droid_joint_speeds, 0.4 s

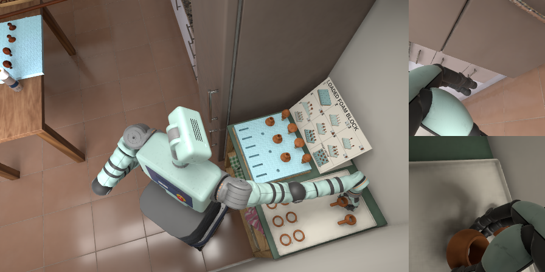R joints 42 44 41 38 17 -113 95, 393 -686 869, -9 29 -95, -32 -91 -25, 44, tips 13 11 105, 21 67 106, 5 68 105. L joints -57 17 0 109 6 0 -6, 83 383 693, 17 29 -94, -98 8 -16, 81, tips 13 10 103, 18 -89 104, 3 -90 105. Torso joints 287. Base. Camera -185 -290 2216, 33 26 -91, 57 -82 -3

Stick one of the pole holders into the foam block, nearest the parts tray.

[0.00, 0.00, 0.02, 0.04, 0.01, -0.05, 0.00, 0.64, 0.000, 0.000, 0.000, 0.000, 0.000, 0.000, 0.000, 0.000, 0.000, 0.00, 0.00, 0.00, 0.00, 0.00, 0.00, 0.00, 0.00, 0.000, 0.000, 0.000, 0.000, 0.000, 0.000, 0.000, 0.000, 0.000, 0.000, 0.000, 0.000, 0.000]
